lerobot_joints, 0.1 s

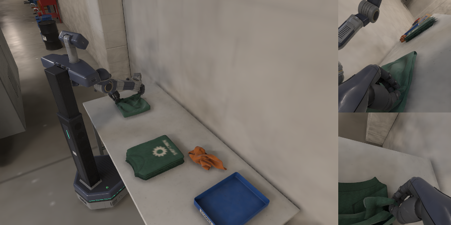R joints -1 68 -84 35 70 -52 5, 622 12 40, -20 -14 -97, 81 53 -25, 0, tips 16 43 122, 18 58 126, 4 57 125, -12 53 121, -27 54 109. L joints 71 45 -104 80 116 -60 -96, 395 103 41, 2 -46 -89, -5 89 -46, 0, tips 17 -47 122, 21 -61 126, 4 -58 125, -13 -54 122, -28 -56 109. Torso joints 639. Base. Camera -743 -1422 1231, 64 49 -59, 61 -79 -1
{"right_j1.pos": -1.3, "right_j2.pos": 67.5, "right_j3.pos": -84.1, "right_j4.pos": 34.6, "right_j5.pos": 70.1, "right_j6.pos": -52.0, "right_j7.pos": 4.5, "right_grip.pos": 0, "right_thumb_x.pos": 15.6, "right_thumb_y.pos": 43.3, "right_thumb_z.pos": 122.5, "right_index_x.pos": 18.4, "right_index_y.pos": 58.2, "right_index_z.pos": 125.5, "right_middle_x.pos": 3.6, "right_middle_y.pos": 56.5, "right_middle_z.pos": 124.5, "right_ring_x.pos": -12.4, "right_ring_y.pos": 52.6, "right_ring_z.pos": 121.4, "right_little_x.pos": -27.3, "right_little_y.pos": 54.5, "right_little_z.pos": 109.4, "left_j1.pos": 70.9, "left_j2.pos": 45.1, "left_j3.pos": -104.5, "left_j4.pos": 79.8, "left_j5.pos": 115.9, "left_j6.pos": -60.1, "left_j7.pos": -96.1, "left_grip.pos": 0, "left_thumb_x.pos": 16.6, "left_thumb_y.pos": -46.7, "left_thumb_z.pos": 121.6, "left_index_x.pos": 20.6, "left_index_y.pos": -61.1, "left_index_z.pos": 126.0, "left_middle_x.pos": 3.8, "left_middle_y.pos": -57.9, "left_middle_z.pos": 125.1, "left_ring_x.pos": -12.6, "left_ring_y.pos": -54.3, "left_ring_z.pos": 121.9, "left_little_x.pos": -28.0, "left_little_y.pos": -56.3, "left_little_z.pos": 108.9, "t1.pos": 639.1, "forward.pos": 0.0, "left.pos": 0.0, "turn_left.pos": 0.0}

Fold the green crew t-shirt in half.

{"right_j1.pos": -1.0, "right_j2.pos": 67.3, "right_j3.pos": -84.1, "right_j4.pos": 35.1, "right_j5.pos": 69.7, "right_j6.pos": -51.3, "right_j7.pos": 4.9, "right_grip.pos": 10, "right_thumb_x.pos": 15.0, "right_thumb_y.pos": 32.2, "right_thumb_z.pos": 124.5, "right_index_x.pos": 20.2, "right_index_y.pos": 60.7, "right_index_z.pos": 125.5, "right_middle_x.pos": 4.1, "right_middle_y.pos": 61.5, "right_middle_z.pos": 125.5, "right_ring_x.pos": -12.4, "right_ring_y.pos": 61.3, "right_ring_z.pos": 121.4, "right_little_x.pos": -27.3, "right_little_y.pos": 61.7, "right_little_z.pos": 109.4, "left_j1.pos": 71.1, "left_j2.pos": 45.8, "left_j3.pos": -104.7, "left_j4.pos": 80.6, "left_j5.pos": 115.2, "left_j6.pos": -59.7, "left_j7.pos": -95.3, "left_grip.pos": 11, "left_thumb_x.pos": 15.1, "left_thumb_y.pos": -32.1, "left_thumb_z.pos": 124.1, "left_index_x.pos": 21.2, "left_index_y.pos": -61.0, "left_index_z.pos": 125.0, "left_middle_x.pos": 3.8, "left_middle_y.pos": -61.4, "left_middle_z.pos": 125.1, "left_ring_x.pos": -12.6, "left_ring_y.pos": -61.5, "left_ring_z.pos": 121.9, "left_little_x.pos": -28.0, "left_little_y.pos": -63.5, "left_little_z.pos": 108.9, "t1.pos": 639.1, "forward.pos": 0.1, "left.pos": 0.1, "turn_left.pos": 0.0}
